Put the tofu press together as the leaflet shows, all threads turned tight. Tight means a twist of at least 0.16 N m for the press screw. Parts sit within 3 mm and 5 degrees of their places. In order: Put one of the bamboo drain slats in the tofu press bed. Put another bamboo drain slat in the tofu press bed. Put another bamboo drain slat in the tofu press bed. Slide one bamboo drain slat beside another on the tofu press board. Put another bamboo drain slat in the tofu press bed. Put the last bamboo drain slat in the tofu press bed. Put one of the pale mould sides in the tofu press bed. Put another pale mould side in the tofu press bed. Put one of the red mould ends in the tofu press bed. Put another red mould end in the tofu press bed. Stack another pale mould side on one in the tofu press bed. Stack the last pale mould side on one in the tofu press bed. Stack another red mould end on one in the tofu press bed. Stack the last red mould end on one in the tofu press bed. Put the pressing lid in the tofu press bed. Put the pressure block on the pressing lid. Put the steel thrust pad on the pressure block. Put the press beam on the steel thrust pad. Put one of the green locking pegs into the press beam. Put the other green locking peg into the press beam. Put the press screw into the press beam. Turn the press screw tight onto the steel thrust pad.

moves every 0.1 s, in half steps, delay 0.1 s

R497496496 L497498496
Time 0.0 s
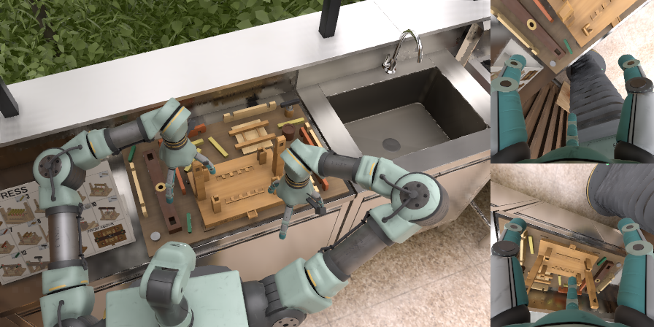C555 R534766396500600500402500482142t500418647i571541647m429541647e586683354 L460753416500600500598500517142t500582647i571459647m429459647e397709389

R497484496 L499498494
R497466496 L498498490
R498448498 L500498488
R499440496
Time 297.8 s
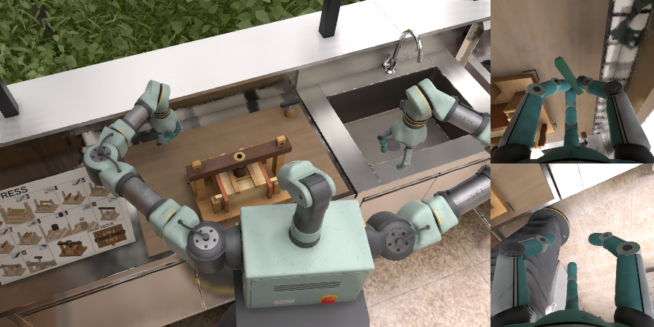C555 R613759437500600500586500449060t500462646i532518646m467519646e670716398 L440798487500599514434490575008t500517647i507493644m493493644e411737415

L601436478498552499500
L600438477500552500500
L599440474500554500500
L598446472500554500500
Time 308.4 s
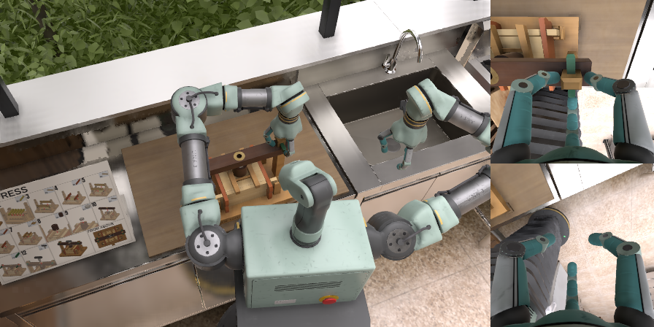C555 R614759438500600500586500449060t500462646i532518646m467519646e670716398 L533780463497600508564496576044t500530647i526485647m474485646e466716443

hold
hold
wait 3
L499498493
L500496491
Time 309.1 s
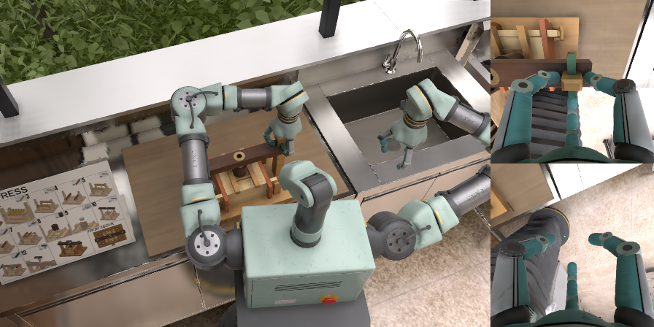C555 R614759438500600500586500449060t500462646i532518646m467519646e670716398 L533780463497600508564496576044t500530647i526485647m474485646e466716443

L501486489
L500474491
L498454495
L490438493
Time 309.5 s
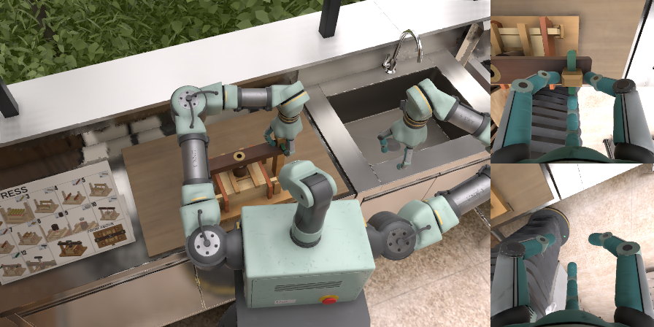C555 R614759438500600500586500449060t500462646i532518646m467519646e670716398 L533777462497600508564496576044t500530647i526485647m474485646e466714442

L460430482
L423432467498500499500
L390440452
L371448445496500500500
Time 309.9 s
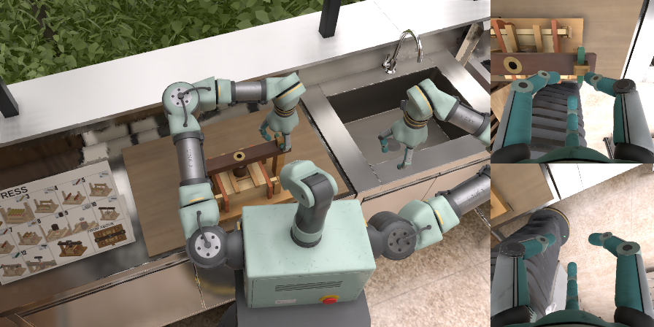C555 R614759438500600500586500449060t500462646i532518646m467519646e670716399 L525767458497600508564496576044t500530647i526485647m474485646e457708438

L364454441
L364458441496500500500
L364462441496500500500
L362468440
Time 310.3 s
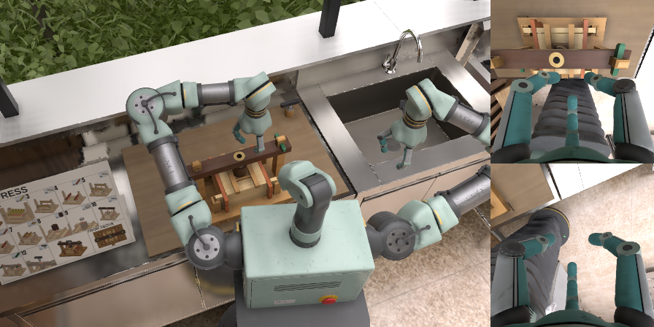C555 R614759438500600500586500449060t500462646i532518646m467519646e670716398 L504761450498600506564497577044t500530647i526485647m474485646e437704428

L360474440496502500500
L358480439494500499500
L358488439
L358492439
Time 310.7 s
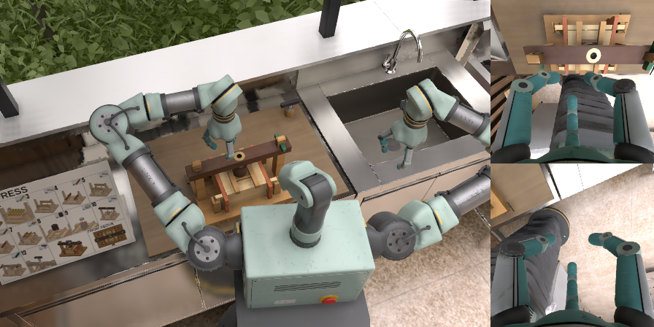C555 R614759437500600500586500449060t500462646i532518646m467519646e670716398 L485757442498600504565498576044t500530647i526485647m474485646e423704417

L360500440496500498500
L360504440
L362508440496500500500
L366508442496500500500
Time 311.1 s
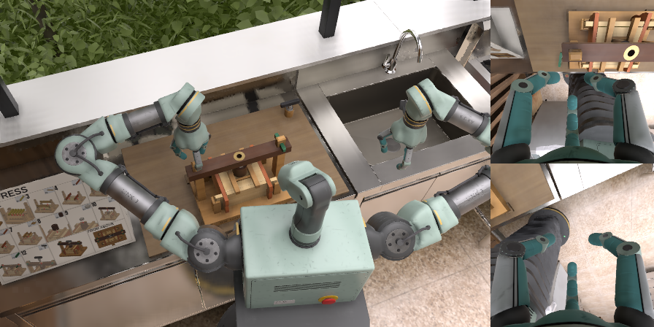C555 R614759437500600500586500449060t500462646i532518646m467519646e670716398 L461758432499600502564499576044t500530647i526485647m474485646e403711394

L384508450496500500500
L409506458
L444504473
L472500485
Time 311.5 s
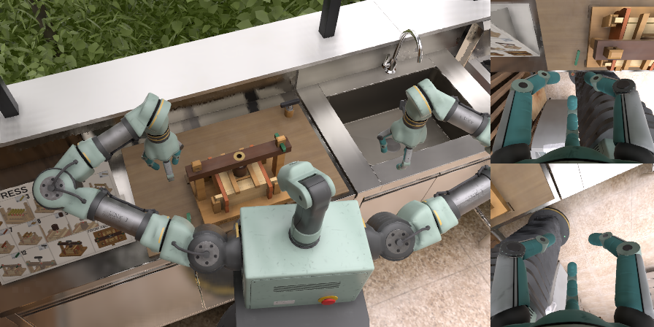C555 R613759437500600500586500449060t500462646i532518646m467519646e670716398 L445759425500600500564500576044t500530647i526485647m474485646e395717379

hold
hold
hold
hold
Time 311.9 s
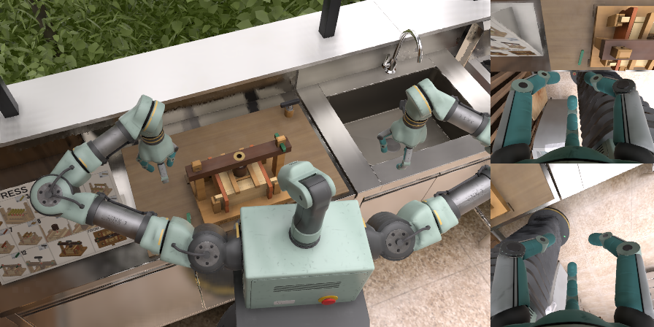C555 R613759438500600500586500449060t500462646i532518646m467519646e670716399 L444759425499600500564500576044t500530647i526485647m474485646e394718378

hold
hold
L501498498
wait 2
B500500503
B500498510
B500496522
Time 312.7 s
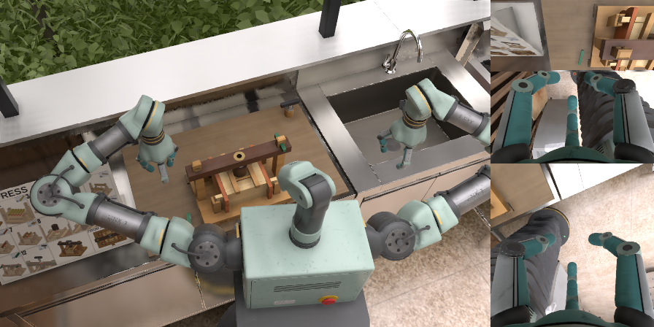C555 R613759438500600500586500449060t500462646i532518646m467519646e670716399 L444759424499600500564500577044t500530647i526485647m474485646e394718378

B499494534
B499492546
B499490556
B500489566
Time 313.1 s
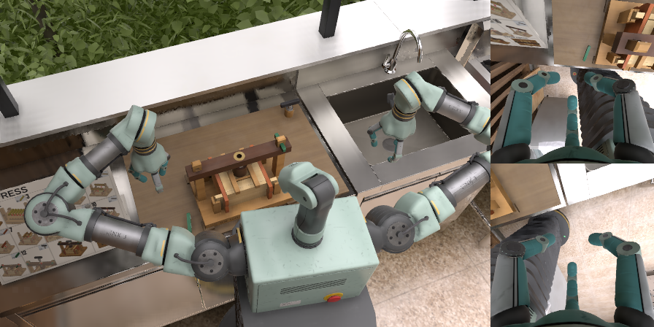C555 R606759445500600500591500458060t500462646i532518646m467519646e667716410 L439759415499600500556500583044t500530647i526485647m474485646e395718366

B500488573
B500487579
L501498498 B499486583
B499486586
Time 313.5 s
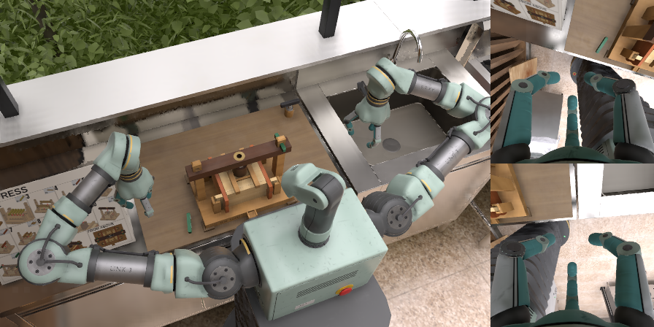C555 R587759460500600500598500481060t500462646i532518646m467519646e654716442 L432759391499600500535500594044t500530647i526485647m474485646e401718331

B500485586
B500486584
B500486581
B499488576
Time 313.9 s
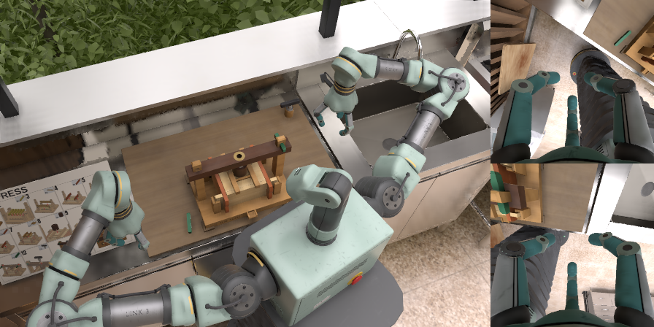C555 R566759469500600500600500504060t500462646i532518646m467519646e634716467 L431759366499600500513500599044t500530647i526485647m474485646e415718300

B499488569
B499490560
B500491551
B500494540
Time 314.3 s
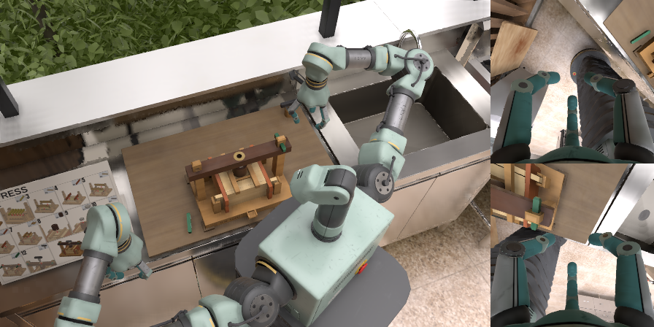C555 R549759473500600500598500521060t500462646i532518646m467519646e617716483 L434759348499600500495500600044t500530647i526485647m474485646e429718280

B500495528
B500497515
hold
hold
